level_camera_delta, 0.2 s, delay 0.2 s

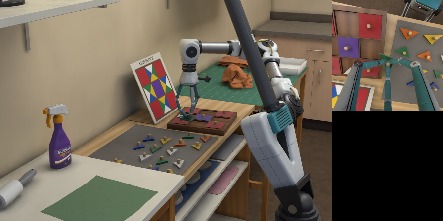R 98 747 2153, 0 100 0, -70 0 -72, 7, tips 0 -9 199, 9 6 199, -8 5 198. Base. Camera 1590, 0 32 95, 100 0 0

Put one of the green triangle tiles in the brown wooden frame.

R504500605501540500493t500511496i485490493m515491493 B500500500
